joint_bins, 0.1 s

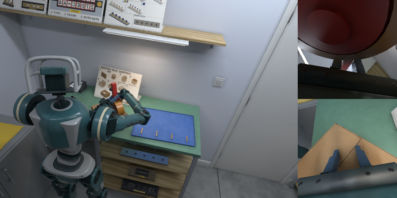R joints 62 32 -69 81 105 -63 -59, 511 -33 119, -5 73 -68, 100 6 0, 42. L joints 25 3 -67 110 103 34 98, 402 -158 317, 69 -55 47, 69 70 -19, 22. Torso joints 508. Base. Camera -639 -510 1104, 80 9 -59, 18 -98 10

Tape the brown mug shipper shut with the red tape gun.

128 128 128 128 128 128 128 97 128 129 129 128 129 128 127 0 128 128 128 128
